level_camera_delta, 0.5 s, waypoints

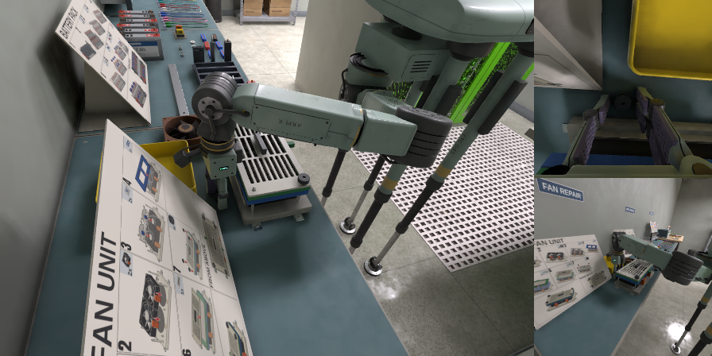R -64 493 438, 0 100 1, -37 -1 93, 42. Base. Camera 513, 7 70 71, 100 -9 0

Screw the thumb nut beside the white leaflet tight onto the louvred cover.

R500500500500500500473 B499500500
